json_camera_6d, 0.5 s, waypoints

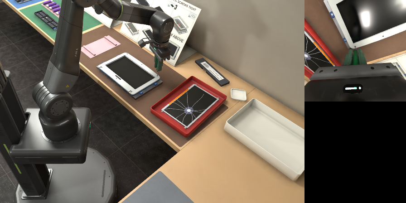R 27 -160 1290, -7 69 72, -45 -67 60, 17. Base. Camera 900, 5 -69 -72
{"arm": {"position": [0.027, -0.160, 1.290], "rotation": [-0.893, 0.282, -0.351, -0.445, -0.666, 0.598], "gripper": 0.017}, "base": [0.000, 0.000, 0.000]}

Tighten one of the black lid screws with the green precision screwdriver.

{"arm": {"position": [0.026, -0.156, 1.293], "rotation": [-0.949, -0.267, 0.167, 0.308, -0.680, 0.665], "gripper": 0.000}, "base": [0.000, 0.000, 0.000]}
